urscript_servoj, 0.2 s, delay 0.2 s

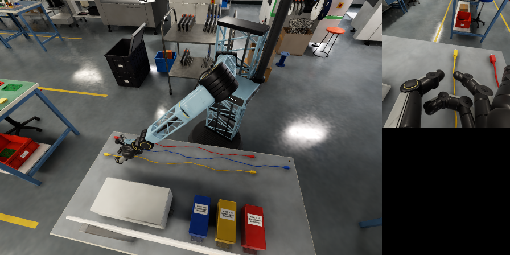R joints -28 66 -45 100 70 -6 89, 857 -215 857, 47 -62 -63, -81 -59 -3, 20, tips 0 -17 176, 30 126 156, 0 27 178, -30 -25 119. Torso joints 530. Base. Camera 946 438 1712, -48 -40 -78, -62 78 -2
servoj([-0.4969, 1.1511, -0.7852, 1.7530, 1.2241, -0.1106, 1.5451])
rq_move(221)
set_thumb([0.000, -0.017, 0.176])
set_index([0.030, 0.126, 0.156])
set_middle([0.000, 0.027, 0.178])
set_ring([-0.030, -0.025, 0.119])
set_torso([0.530])
set_base([0.000, 0.000, 0.0000])

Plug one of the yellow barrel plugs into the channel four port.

servoj([-0.3479, 1.0962, -0.6247, 1.6915, 1.3832, -0.2314, 1.2758])
rq_move(222)
set_base([0.000, 0.000, 0.0002])
